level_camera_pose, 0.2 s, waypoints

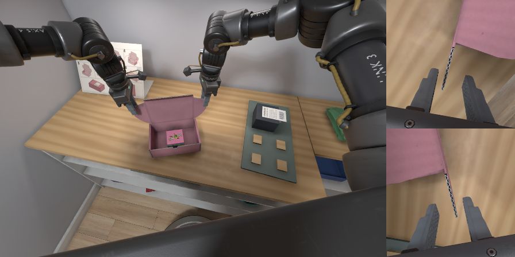R 50 454 500, -9 99 4, -16 -5 99, 34. L -247 455 450, 8 99 7, 16 6 -98, 34. Head -10 53. Camera 647, 0 80 60, 100 0 0
R513614375491599504484495599034 L438614362508599507516506402034 E500500

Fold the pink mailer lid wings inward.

R513614375491600504484495599030 L438614363508599507516506402027
